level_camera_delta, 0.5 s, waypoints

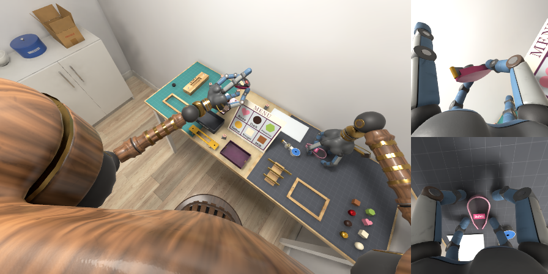R 602 772 322, 0 100 0, -100 0 -1, 86, tips 0 -54 178, 52 0 178, 0 52 178, -51 0 178. L 174 536 564, 87 -23 43, 49 33 -81, 46, tips 0 33 177, 129 0 171, 0 -33 178, -129 0 171. Camera 789, 0 88 47, 100 0 0

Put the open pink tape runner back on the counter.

R471425539503490504495t500504501i498500501m500499501r501500500 L500500500500500500485t500468480i500500500m500547467r500500500
